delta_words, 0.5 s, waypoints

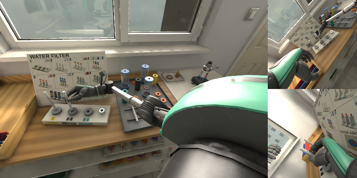R -306 413 400, -48 0 -88, -88 1 48, 6, tips 14 36 124, 23 57 125, 5 58 125, -10 43 56, -22 42 51. L -439 281 130, 1 100 0, -16 0 -99, 50, tips 15 -14 124, 21 -79 125, 4 -79 125, -12 -80 122, -27 -82 109. Base. Head -45 37. Camera 543, 3 64 77, 100 -5 0

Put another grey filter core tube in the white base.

R down 11 away 1 tipaway 0 close 6t502521492i498489495m500488494r500499500l500500500 L right 0 open 1t500500500i500500500m500499500l500499500 B500500500
